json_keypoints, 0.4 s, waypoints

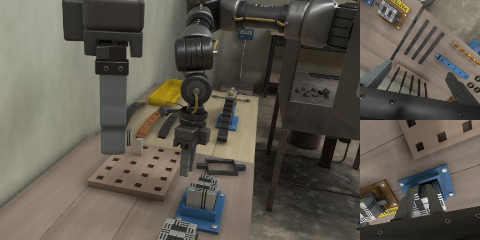R 440 -244 111, 4 8 -100, -51 -86 -9, 26. L 613 157 406, 0 0 -100, 0 100 0, 110. Base. Camera 608 494 537, -17 -91 -36, -98 16 8
{"right": {"points": [435.5, -253.3, 230.1, 451.7, -223.9, 112.6, 428.4, -263.3, 108.6]}, "left": {"points": [613.4, 156.9, 526.1, 613.3, 221.8, 406.0, 613.3, 91.8, 406.1]}, "base": [0.0, 0.0, 0.000]}

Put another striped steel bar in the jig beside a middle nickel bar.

{"right": {"points": [491.2, -348.0, 235.6, 515.7, -330.8, 117.2, 476.2, -354.1, 114.5]}, "left": {"points": [613.4, 155.7, 526.3, 613.4, 220.8, 406.3, 613.3, 90.8, 406.3]}, "base": [0.1, 0.0, 0.000]}
